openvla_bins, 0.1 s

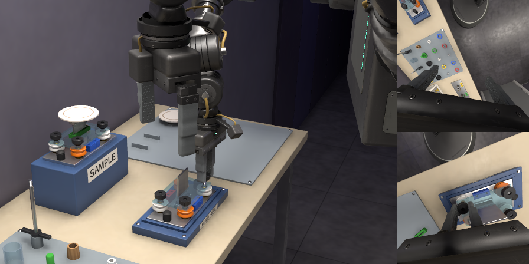R 16 96 1380, -1 91 41, -50 35 -79, 24. L -44 -4 817, -1 91 41, 49 36 -79, 110. Camera 728, 1 -91 -41

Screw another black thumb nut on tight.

128 130 129 128 128 128 36 128 128 128 128 128 128 255
